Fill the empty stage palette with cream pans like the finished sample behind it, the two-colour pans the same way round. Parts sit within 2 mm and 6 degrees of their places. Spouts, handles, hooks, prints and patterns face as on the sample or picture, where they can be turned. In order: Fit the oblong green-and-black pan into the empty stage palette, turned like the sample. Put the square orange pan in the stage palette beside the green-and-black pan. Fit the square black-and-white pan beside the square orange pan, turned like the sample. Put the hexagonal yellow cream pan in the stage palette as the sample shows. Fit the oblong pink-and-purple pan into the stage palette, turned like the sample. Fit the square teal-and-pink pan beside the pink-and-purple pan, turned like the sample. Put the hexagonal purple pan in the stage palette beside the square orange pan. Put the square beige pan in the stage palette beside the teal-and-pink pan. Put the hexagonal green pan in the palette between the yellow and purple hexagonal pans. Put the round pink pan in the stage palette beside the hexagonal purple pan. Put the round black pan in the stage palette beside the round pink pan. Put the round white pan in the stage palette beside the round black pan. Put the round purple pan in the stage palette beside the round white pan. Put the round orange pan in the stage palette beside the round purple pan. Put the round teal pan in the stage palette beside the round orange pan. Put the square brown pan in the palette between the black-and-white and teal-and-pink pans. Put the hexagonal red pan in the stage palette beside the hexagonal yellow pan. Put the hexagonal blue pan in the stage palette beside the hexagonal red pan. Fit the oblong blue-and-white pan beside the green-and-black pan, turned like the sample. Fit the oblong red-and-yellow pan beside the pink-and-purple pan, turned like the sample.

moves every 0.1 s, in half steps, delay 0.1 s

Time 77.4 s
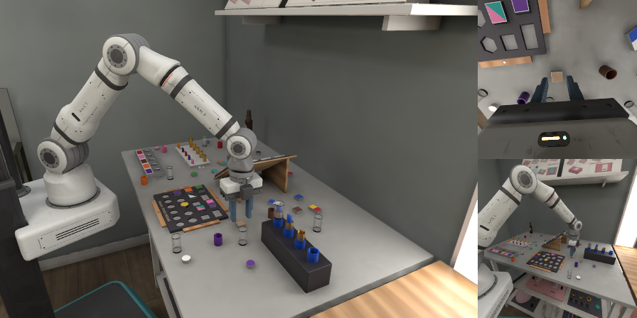C523 R504636451501600500592500540037e431523472

R500522500500500500483
R500516500
hold
hold
R500500500
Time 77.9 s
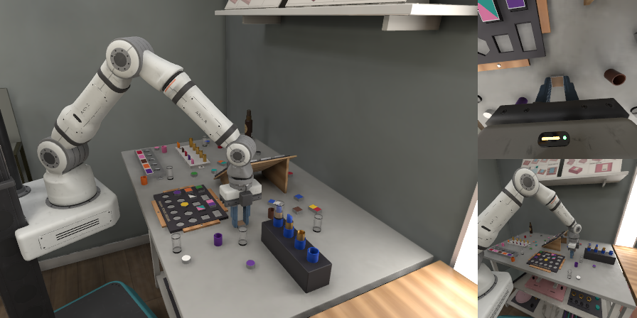C523 R504640452500600500592500540023e432524471

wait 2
R498486500
R492472503
R475458509
R455454516500498500500
R434458523
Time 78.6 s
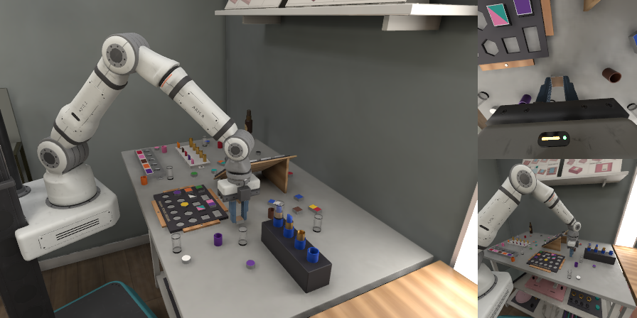C523 R500633453501600500592499540023e426518473

R417468529500498500500
R415490531
R424510528
R445526519500498502500
R466532512
